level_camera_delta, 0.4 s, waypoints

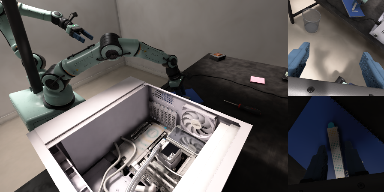R 179 533 736, 34 94 -5, -46 12 -88, 34. L -395 257 1049, 78 57 -25, -22 -12 -97, 94. Camera 570, -4 58 81, 100 8 0

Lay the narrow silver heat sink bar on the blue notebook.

R493480501500500499520 L500500500
